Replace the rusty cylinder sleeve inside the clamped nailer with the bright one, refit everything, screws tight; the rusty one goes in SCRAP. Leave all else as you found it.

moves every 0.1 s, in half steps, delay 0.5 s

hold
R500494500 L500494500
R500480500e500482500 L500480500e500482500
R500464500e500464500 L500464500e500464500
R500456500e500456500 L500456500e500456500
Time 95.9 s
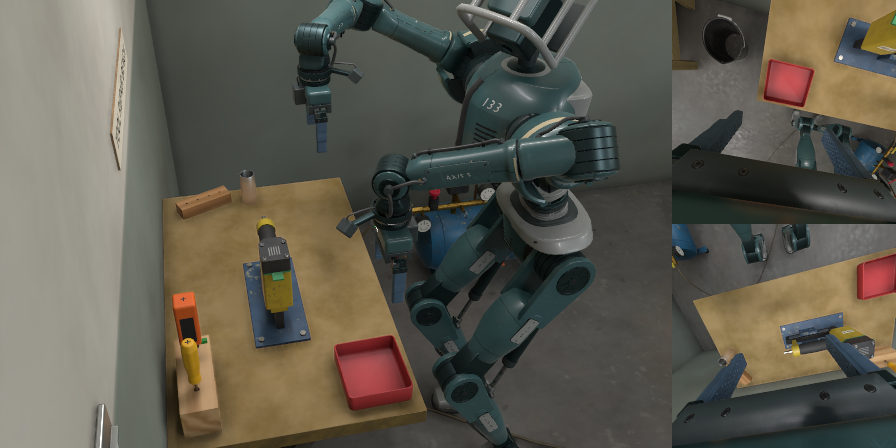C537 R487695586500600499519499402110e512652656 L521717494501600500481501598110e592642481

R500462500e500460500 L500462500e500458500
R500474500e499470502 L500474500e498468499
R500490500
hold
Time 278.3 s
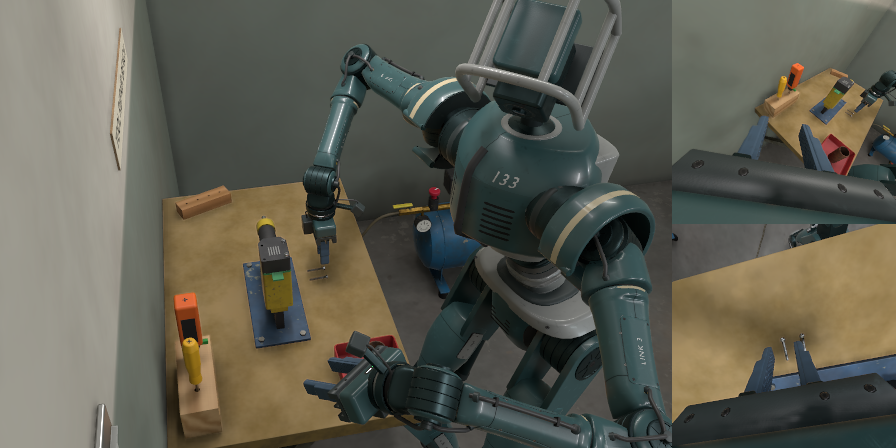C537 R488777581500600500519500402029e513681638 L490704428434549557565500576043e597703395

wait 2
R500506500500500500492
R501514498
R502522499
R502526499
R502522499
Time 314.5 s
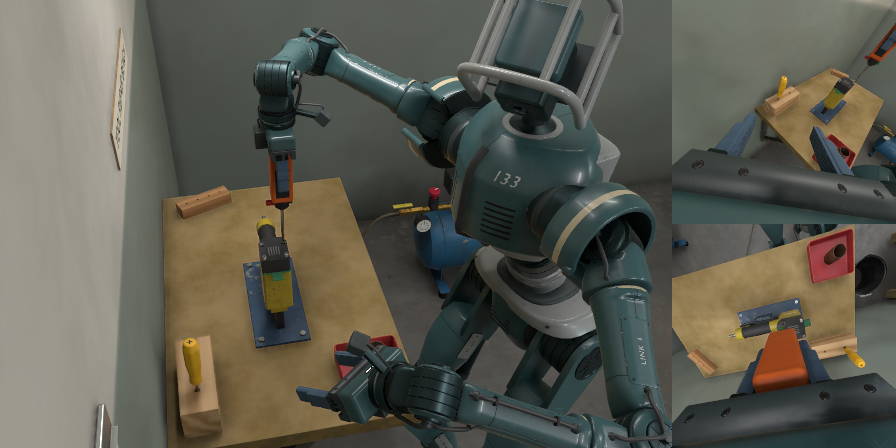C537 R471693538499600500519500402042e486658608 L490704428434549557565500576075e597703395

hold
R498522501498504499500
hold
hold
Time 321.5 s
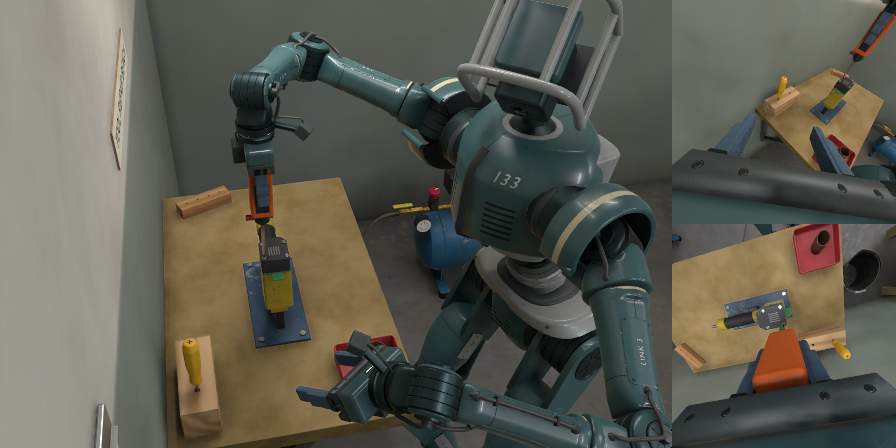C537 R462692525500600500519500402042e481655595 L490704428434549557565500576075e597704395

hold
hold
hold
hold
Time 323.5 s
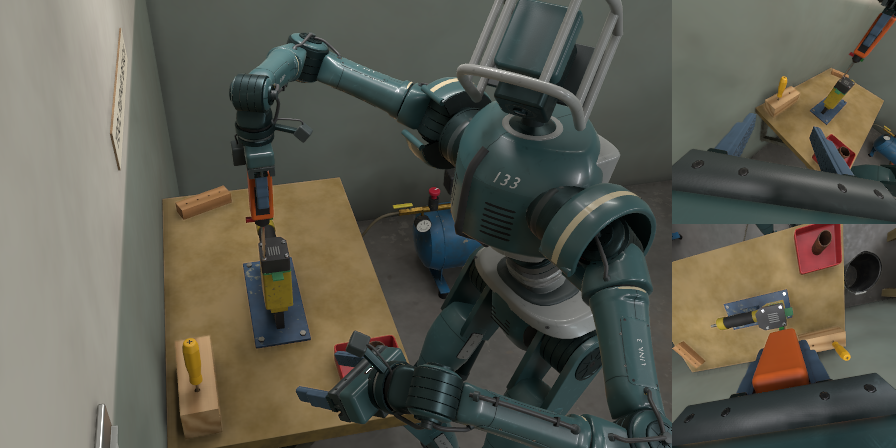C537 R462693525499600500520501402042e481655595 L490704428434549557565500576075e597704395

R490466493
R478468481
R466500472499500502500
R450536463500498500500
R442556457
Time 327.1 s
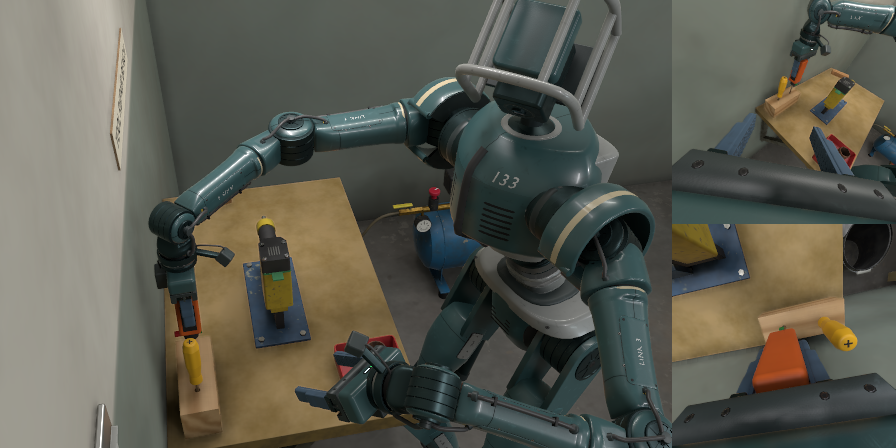C537 R426741495499600500522500402042e476679552 L490704428434550557565500576075e597704395

hold
hold
hold
R500490500
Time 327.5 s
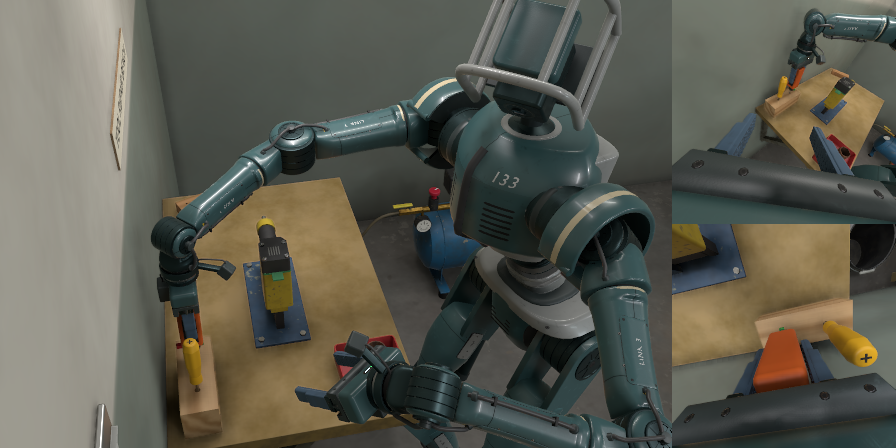C537 R426747495500600500522500402056e476682551 L490704428434549557565500576075e597704395

R500474500
R500452500
R500434500
R498422499
R500420500
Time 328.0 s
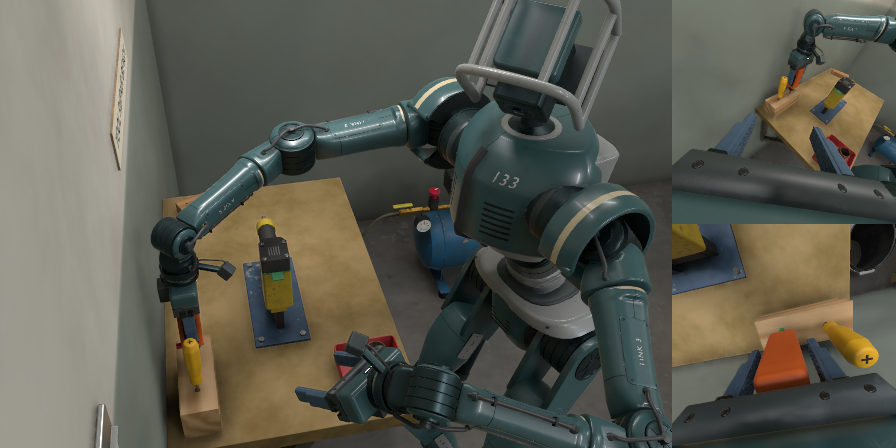C537 R426746495500600500522500402064e476681551 L490704428434549557565500576075e597704395

R500422500
R500428500
R500446500
R500466500
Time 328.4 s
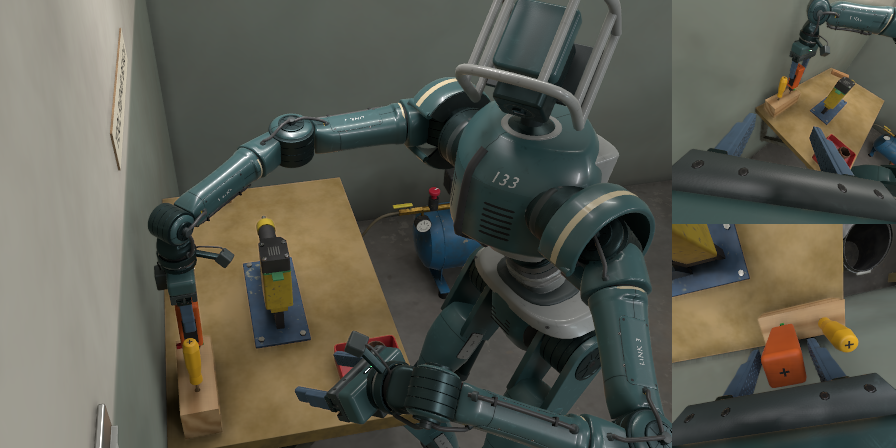C537 R426735495500600500522500402064e476675552 L490704428434549557565500576075e597704395

R500486500
R500496500
hold
hold
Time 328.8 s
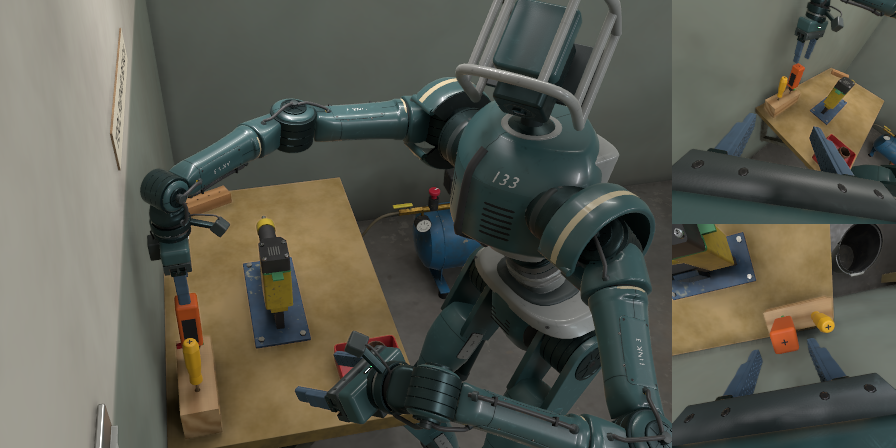C537 R426718495500600500522500402064e477668551 L490704428434549557565500576075e597704395

hold
hold
hold
hold
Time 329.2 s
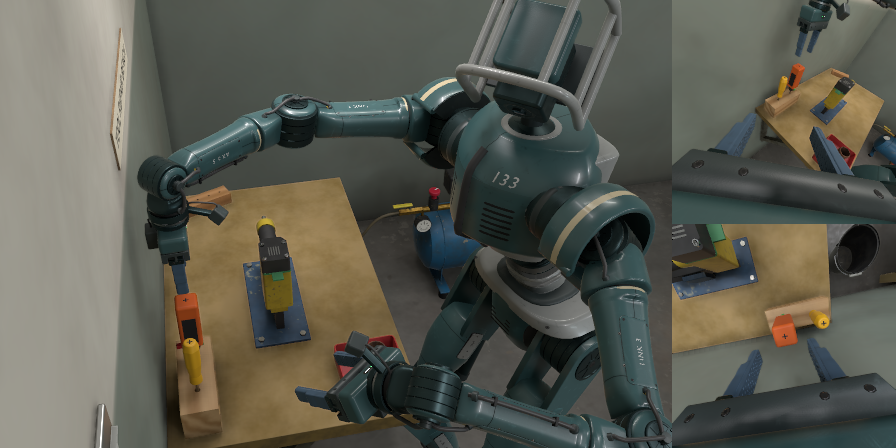C537 R426715495500600500522500402064e477667551 L490704428434549557565500576075e597704395

hold
hold
hold
hold
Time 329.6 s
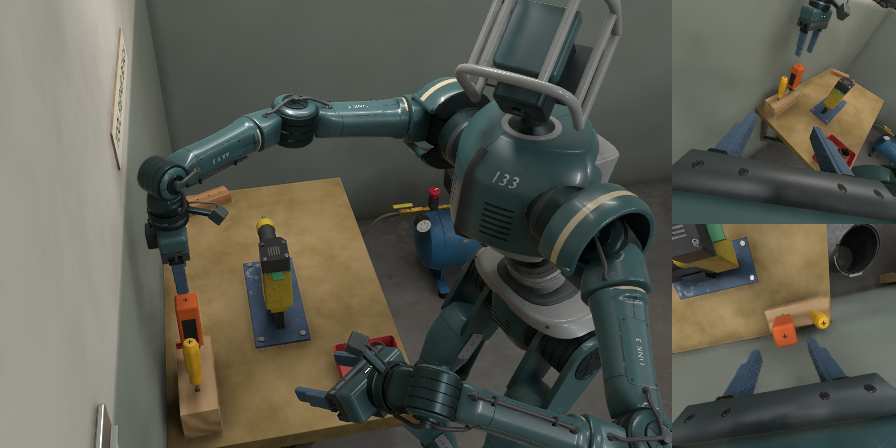C537 R426715495500600500522500402064e477667551 L490704428434549557565500576075e597704395

hold
hold
hold
hold
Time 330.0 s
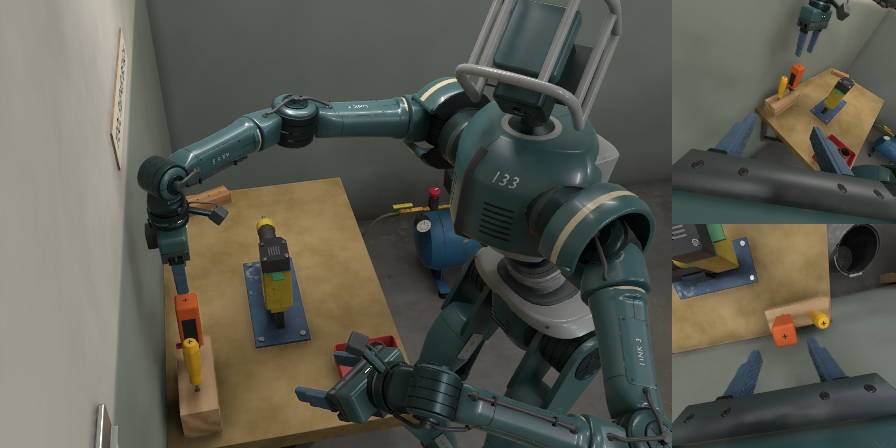C537 R426715495500600500522500402064e477667551 L490704428434549557565500576075e597704395

done
